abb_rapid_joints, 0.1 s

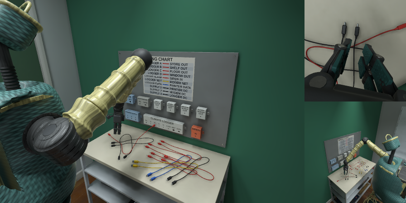R joints 118 2 42 100 -52 -40 -58, 657 132 110, -7 10 -99, 81 58 0, 27. Torso joints 709. Camera -180 -747 766, 79 52 -34, 54 -84 -2
MoveAbsJ [117.5,1.7,42.0,100.3,-52.3,-40.0,-58.4], vmax, fine, tool0;
g_MoveTo 27.1;
Set_torso [709.0];

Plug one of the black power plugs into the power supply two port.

MoveAbsJ [113.9,0.5,43.6,98.3,-55.5,-41.5,-65.6], vmax, fine, tool0;
